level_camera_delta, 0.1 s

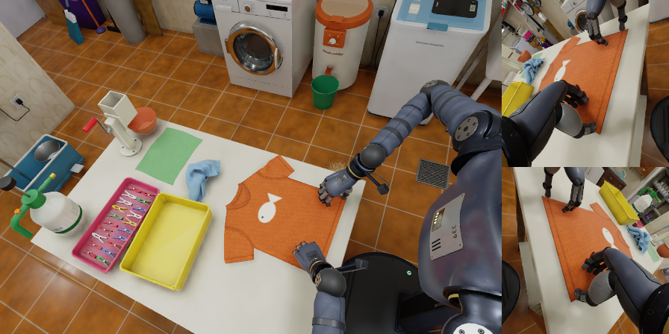R 183 974 453, 0 100 0, -95 0 -32, 44, tips 15 17 124, 21 76 125, 4 76 125, -12 77 122, -27 79 109. L 81 974 242, 0 100 0, 33 0 -95, 44, tips 15 -17 125, 21 -77 125, 4 -76 125, -12 -77 122, -27 -79 109. Base. Camera 1879, -10 84 53, 99 12 0

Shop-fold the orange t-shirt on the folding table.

R500501500500500500501t500500500i500501500m500500500r500501500l500500500 L500501500500500500501t500500500i500500500m500500500r500500500l500500500
